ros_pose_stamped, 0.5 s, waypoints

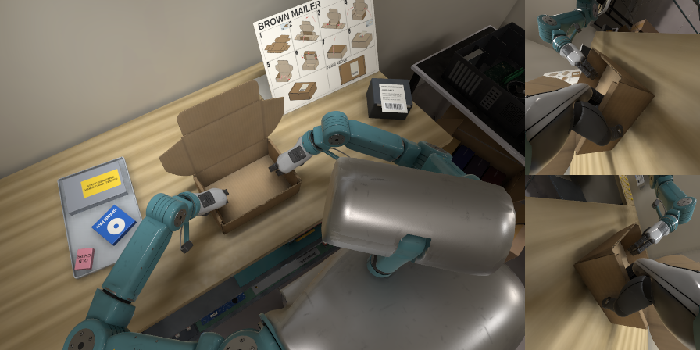R 501 -100 33, 42 0 -91, -1 100 -1, 3, tips 15 37 124, 21 55 124, 4 54 123. L 501 135 37, 34 0 -94, 1 100 1, 15, tips 15 -34 122, 20 -62 123, 4 -65 123. Base. Camera 81 218 913, 42 -25 -87, -53 -85 -1
right_pose: {position: {x: 0.5012, y: -0.1001, z: 0.0330}, orientation: {x: -0.006, y: 0.976, z: -0.002, w: 0.216}}
right_gripper: {position: 0.0028}
right_thumb: {thumb_x: 0.0145, thumb_y: 0.0368, thumb_z: 0.1237}
right_index: {index_x: 0.0207, index_y: 0.0548, index_z: 0.1242}
right_middle: {middle_x: 0.0044, middle_y: 0.0544, middle_z: 0.1229}
left_pose: {position: {x: 0.5007, y: 0.1352, z: 0.0366}, orientation: {x: 0.007, y: 0.985, z: 0.002, w: 0.174}}
left_gripper: {position: 0.0145}
left_thumb: {thumb_x: 0.0149, thumb_y: -0.0336, thumb_z: 0.1220}
left_index: {index_x: 0.0205, index_y: -0.0616, index_z: 0.1230}
left_middle: {middle_x: 0.0045, middle_y: -0.0646, middle_z: 0.1231}
base: {forward: 0.0000, left: 0.0000, turn_left: 0.000}

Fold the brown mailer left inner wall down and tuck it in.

right_pose: {position: {x: 0.5001, y: -0.0985, z: 0.0315}, orientation: {x: -0.006, y: 0.977, z: 0.000, w: 0.215}}
right_gripper: {position: 0.0000}
right_thumb: {thumb_x: 0.0184, thumb_y: 0.0709, thumb_z: 0.1067}
right_index: {index_x: 0.0198, index_y: 0.0389, index_z: 0.1170}
right_middle: {middle_x: 0.0052, middle_y: 0.0355, middle_z: 0.1100}
left_pose: {position: {x: 0.5003, y: 0.1403, z: 0.0313}, orientation: {x: 0.008, y: 0.977, z: -0.001, w: 0.214}}
left_gripper: {position: 0.0000}
left_thumb: {thumb_x: 0.0180, thumb_y: -0.0520, thumb_z: 0.1164}
left_index: {index_x: 0.0205, index_y: -0.0494, index_z: 0.1196}
left_middle: {middle_x: 0.0045, middle_y: -0.0571, middle_z: 0.1217}
